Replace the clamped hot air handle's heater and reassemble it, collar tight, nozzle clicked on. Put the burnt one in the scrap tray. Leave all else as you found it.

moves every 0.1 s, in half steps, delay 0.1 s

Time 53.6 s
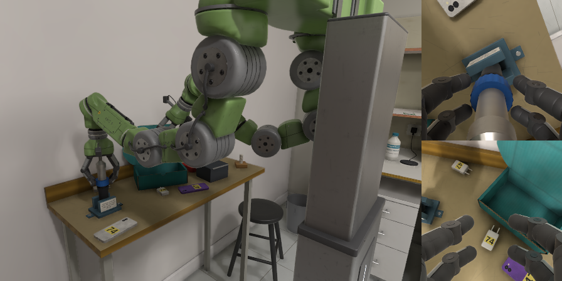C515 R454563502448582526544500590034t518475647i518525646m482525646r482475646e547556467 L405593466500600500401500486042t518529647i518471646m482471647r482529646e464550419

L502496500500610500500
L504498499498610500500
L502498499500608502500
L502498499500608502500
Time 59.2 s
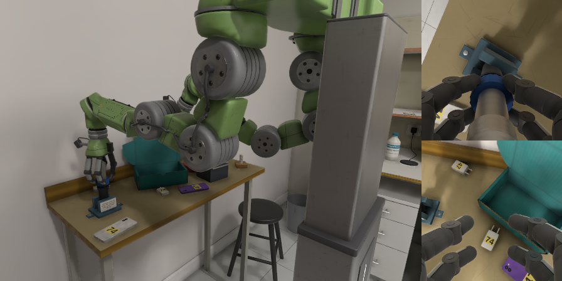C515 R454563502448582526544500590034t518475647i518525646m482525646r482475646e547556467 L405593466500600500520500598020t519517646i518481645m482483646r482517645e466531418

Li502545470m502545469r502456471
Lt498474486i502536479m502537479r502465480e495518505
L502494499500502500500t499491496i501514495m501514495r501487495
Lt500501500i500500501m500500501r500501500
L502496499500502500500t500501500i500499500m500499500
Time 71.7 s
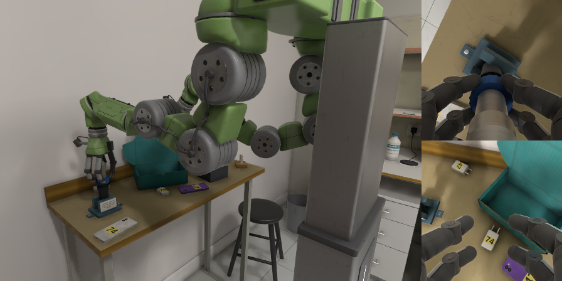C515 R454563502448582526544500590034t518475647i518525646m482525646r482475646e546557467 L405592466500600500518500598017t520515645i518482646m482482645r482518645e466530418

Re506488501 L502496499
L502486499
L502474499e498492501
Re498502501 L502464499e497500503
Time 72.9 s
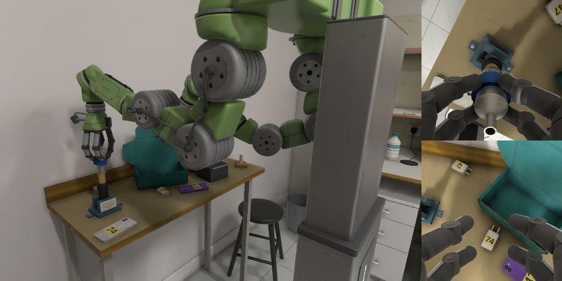C515 R454563502448582526544500590034t518475647i518525646m482525646r482475646e547555467 L405570466500600500518500598015t520513644i518482646m482482646r482517646e465524419

R466502473499492498500e471496501 L480464456501492504500t498471483i500545469m500543470r500457471e495486480
R441502456499488498500e455486499 L467478434502490507500t497471482i500546468m500544469r500456470e496504468
R422506443499486498500e469488498 L459492417504488509500e495518462
R413504437500484500500 L455500410504486509500e494522459
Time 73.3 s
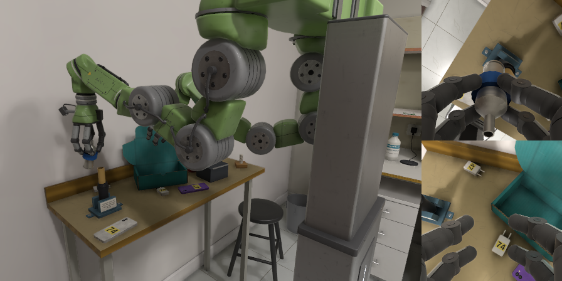C515 R445564496448583522538500592034t518475647i518525646m482525646r482475646e542554467 L399564456496600502512499599014t521512644i518482646m482482646r482517646e464521415

R411504434499484498500e462486495 L456500413504484509500e491518461
R411504436499484498500e467484494 L459500416504486507500e490518465
R410504438499486498500 L462496422504488507500
R410504438499486498500 L472498439502490507500
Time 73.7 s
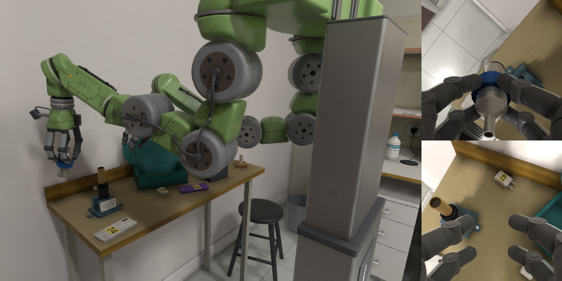C515 R425565483447584515528500596034t518475647i518525646m482525646r482475646e529548465 L389564438490599505502495600014t521512644i518482646m482482646r482517646e463525406

R413506437500486500500 L480498458500492506500
R418520440500488500500 L491498477
R429536447500488502500
R455552466500492502500
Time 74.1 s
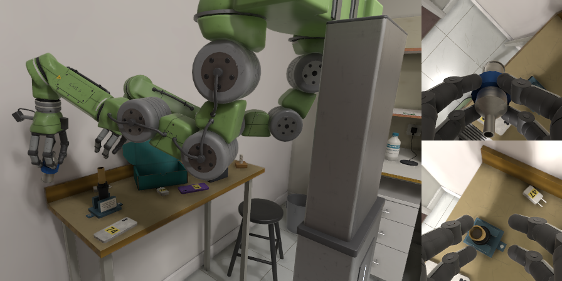C515 R406569470448585511519500598034t518475647i518525646m482525646r482475646e514540461 L384565430487599505498494600014t521512644i518482646m482482646r482517646e462527401

R481560485
R497552497
R502538499
R504520499
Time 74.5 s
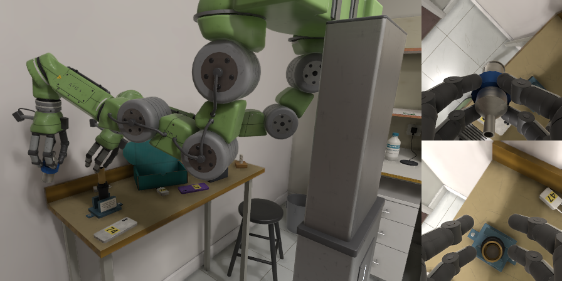C515 R401580466448585509517500599034t518475647i518525646m482525646r482475646e511541459 L385564430486599505498495600014t521512644i518482646m482482646r482517646e462527402

hold
hold
hold
hold
hold
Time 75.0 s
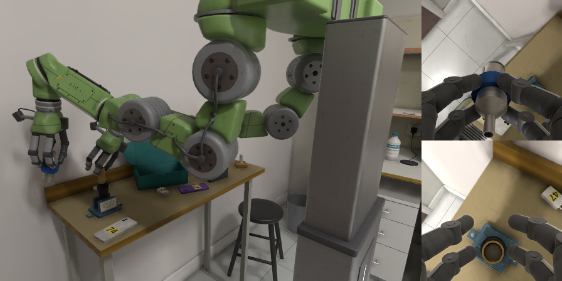C515 R401582466447585509517500599034t518475647i518525646m482525646r482475646e511542459 L385565430487599505498495600014t521512644i518482646m482482646r482517646e462527402

R506496501 L506496501
hold
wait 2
R502500500t500506500i500496500m500496500r500504500
R500500500
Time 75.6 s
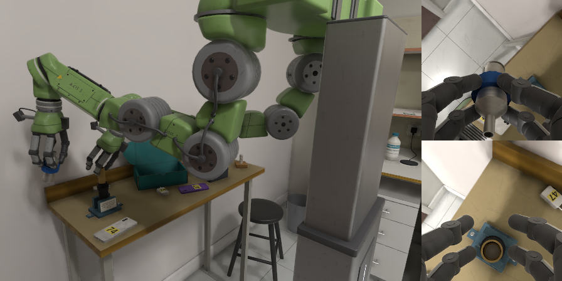C515 R402582466447585509517500599034t518475647i518525646m482525646r482475646e511542459 L385564430486599505498495600014t521512644i518482646m482482646r482517646e462527402

R500500500t500506500i500496500m500496500r500505500
Rt500504500i500496500m500496500r500504500
Rt500501500i500498500m500498500r500501500
Rt500504499i500495499m500495499r500505499
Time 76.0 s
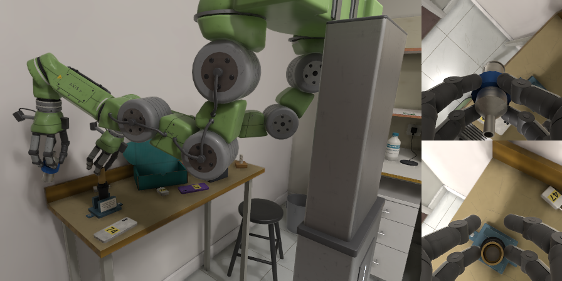C515 R401582466447585509517500599021t518482647i518520646m482520646r482481646e511542459 L385564430486599505498495600014t521512644i518482646m482482646r482517646e462527402

Rt500501500i500498500m500498500r500502500
R504498501t500503499i500498499m500497499r500503499
R504496501t500499500i500500501m500498500r500501500e500486502
R504484501r500502500e498480501
R504472501e495484503
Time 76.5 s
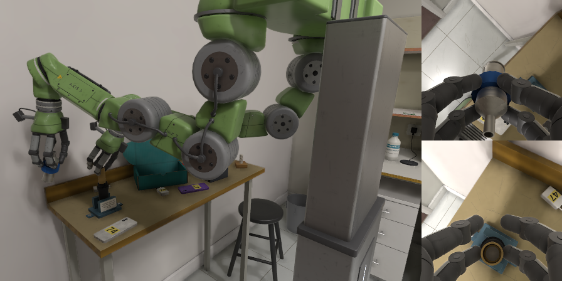C515 R401582466447585509517500599016t518485646i518517646m482518646r482482646e511541460 L385564430487599505498495600014t521512644i518482646m482482646r482517646e462527402

R504462499m500498500
R502454500
R502452500m500497500r500503500
R508452502
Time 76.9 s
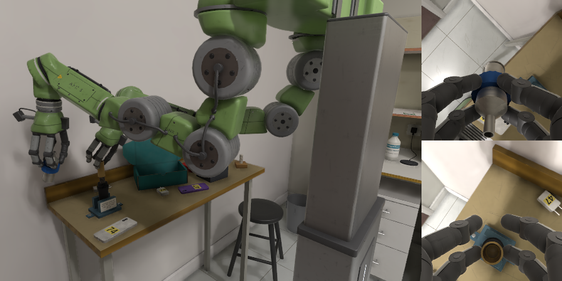C515 R401575466447584509517500599018t518483646i518517647m482518647r482482647e510538460 L385564430486599505498495600014t521512644i518482646m482482646r482517646e462527401

R528452505
R551458509498502500500m500497499r500503499
R577482515498504500500
R594504520500504500500m500496499r500504499
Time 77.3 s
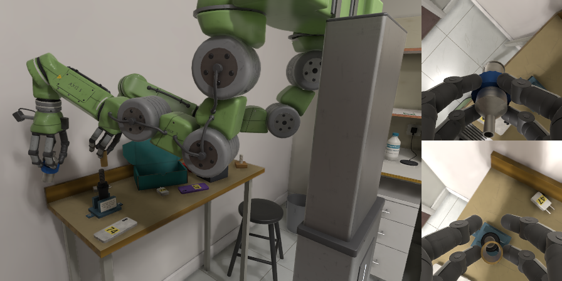C515 R406566467447584509517500598018t518483646i518517647m482518647r482482647e513536460 L385565430487599505498495600014t521512644i518482646m482482646r482517646e462526401

R604518520500504498500
R604520520500506498500
R598534519 L502498500
R589552516500504498500m500496498r500504498
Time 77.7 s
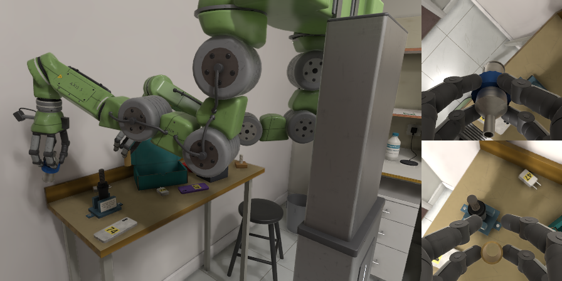C515 R426568471447584511520500598018t518483646i518517647m482518647r482482647e530546461 L385564430487599505498495600014t521512644i518482646m482482646r482517646e462526401

R567574513500504498500
R543592509
R522602503r500505499
R508604500m500496499
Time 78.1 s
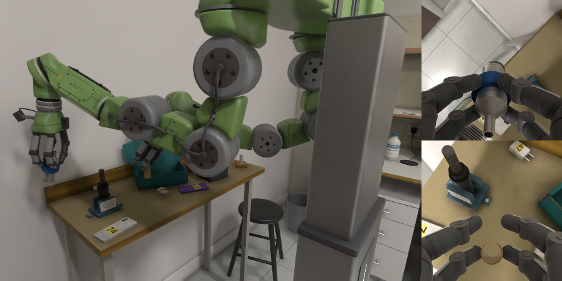C515 R440582474448584512523500597018t518483646i518517647m482518647r482482647e545555461 L385564430487599505498495600014t521512644i518482646m482482646r482517646e462526402

R502594499
R504584501m500495499r500505498
R504562501
R504540499
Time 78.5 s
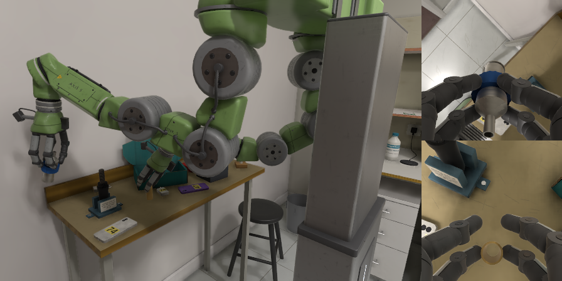C515 R441603474449585512523500597018t518483646i518517647m482518647r482483647e549561460 L385565430487599505498495600014t521512644i518482646m482482646r482517646e462527402

R504522499
R502516499
R502510500
Rm500494498r500505498
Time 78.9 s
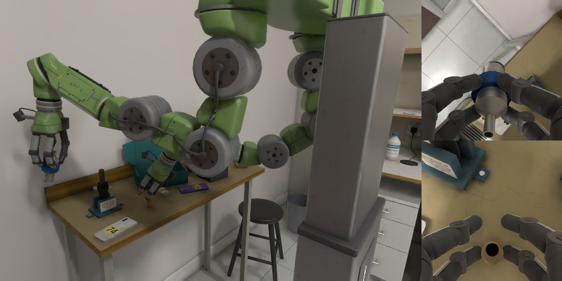C515 R441609474448585512523500597018t518483646i518517647m482518647r482483647e550563460 L385564430486599505498495600014t521512644i518482646m482482646r482517646e462527402

hold
hold
Rt500494500i500505500m500501499r500499499
Rt500491500i500508500m500505499r500495499
Rm500506499r500494500
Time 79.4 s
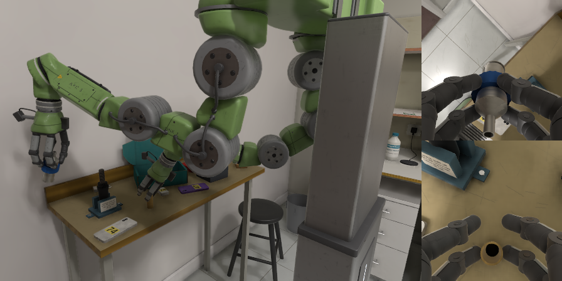C515 R441610474448585512523500597024t518480646i518520647m482518646r482481646e550563460 L385565430486599505498495600014t521512644i518482646m482482646r482517646e462527402

Rm500506500r500494500
Rr500496501
Rm500503501
hold
hold
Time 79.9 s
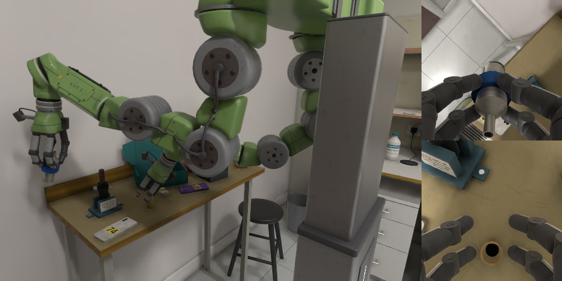C515 R441610474448585512523500597035t518475646i518525647m482525646r482475646e550563460 L385564430486599505498495600014t521512644i518482646m482482646r482517646e462527402

R504476501e496504501 Le498498501
R504452501
R502424500
R502408500
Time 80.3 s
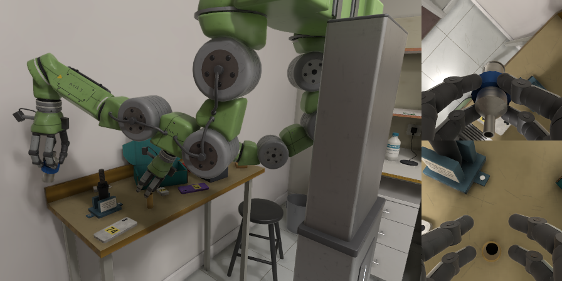C515 R441604474448585512523500597035t518474646i518525647m482525646r482475646e550564460 L385565430486599505498495600014t521512644i518482646m482482646r482517646e462526402

R498396500
R488394497500500500500
R465402491500498502500
R441418487501498504500
